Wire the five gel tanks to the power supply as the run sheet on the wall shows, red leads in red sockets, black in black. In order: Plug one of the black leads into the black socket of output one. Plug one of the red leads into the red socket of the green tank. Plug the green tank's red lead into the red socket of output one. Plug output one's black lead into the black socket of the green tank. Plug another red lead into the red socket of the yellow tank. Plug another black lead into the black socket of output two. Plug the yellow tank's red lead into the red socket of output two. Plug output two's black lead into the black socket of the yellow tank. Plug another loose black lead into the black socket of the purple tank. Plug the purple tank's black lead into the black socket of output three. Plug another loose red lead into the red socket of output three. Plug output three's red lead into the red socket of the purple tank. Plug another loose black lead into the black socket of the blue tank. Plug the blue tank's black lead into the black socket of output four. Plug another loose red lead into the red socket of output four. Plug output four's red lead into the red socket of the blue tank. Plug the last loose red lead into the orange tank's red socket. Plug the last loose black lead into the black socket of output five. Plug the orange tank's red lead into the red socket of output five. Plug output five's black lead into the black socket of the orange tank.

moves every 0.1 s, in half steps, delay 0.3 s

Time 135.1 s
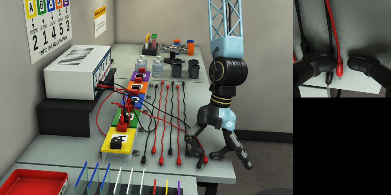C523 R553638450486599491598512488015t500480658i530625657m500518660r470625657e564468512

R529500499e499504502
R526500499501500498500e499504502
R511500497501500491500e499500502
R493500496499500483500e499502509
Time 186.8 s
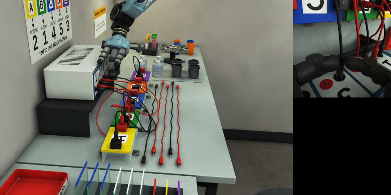C523 R468604533490577437498437422014t500481658i530625657m500519660r470625657e559482535

R501496503t500502499m500499500
R501492505t500501500
R504484509t500501500
R514470508502496501500
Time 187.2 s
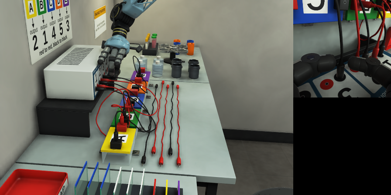C523 R469604534490577437498437422017t500479658i530624657m500519660r470625657e559481535

R525456501504492505500
R543440479510486511500
R560430459516478517500
R566438433519472519500
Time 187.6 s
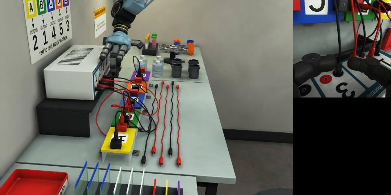C523 R470599535490578438500438422016t500480658i530624657m500518660r470625657e560479535

R567456412521468520500
R560474396520468521500e563418438
R555482390519468523500
R552490391517464522500
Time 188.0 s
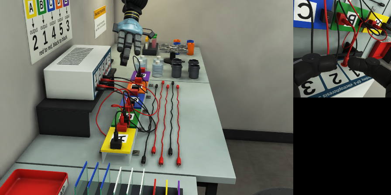C523 R483586525489583445521448417015t500480658i530624657m500518660r470625657e571459526

R548498389514460520500
R547504388513456522500
R549508387513454522500
R555514386517450518500
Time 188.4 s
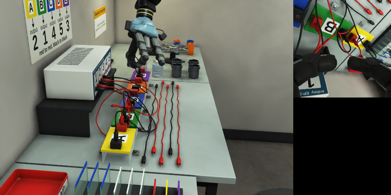C523 R495583501487588454550466421015t500480658i530624657m500518660r470625657e584444513

R558520388519450514500
R561526392522452511500
R563530400525454506500e517496438
R563542407525458501500e509506431
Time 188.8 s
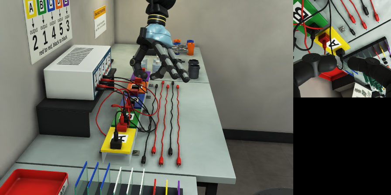C523 R506586477490591460579483442015t500480658i530624657m500518660r470625657e591438503

R556554415524464498500e502518415
R553566420524466498500e498530407
R547582430522468499500
R535596446515474498500
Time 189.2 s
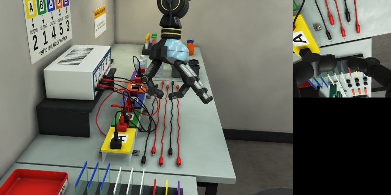C523 R521596454498597476596495472015t500480658i530624657m500518660r470625657e594439484

R520596467510484499500e469560428
R509582485504490500500e477556437
R505560496e484544453
R502540501500498500500e490530470
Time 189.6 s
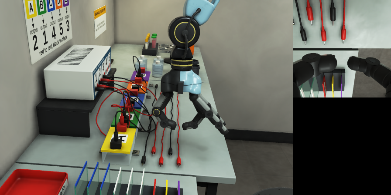C523 R528613443503599488599496490015t500480658i530624657m500518660r470625657e591447470

R500518500
hold
hold
hold
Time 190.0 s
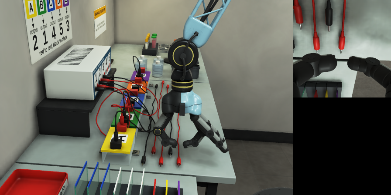C523 R529625442503599489600496493015t500480658i530624657m500518660r470625657e587457459

R500512512e497508493
R502526524e489518491
R502540527e477524500
R502548527502502501500e469528509
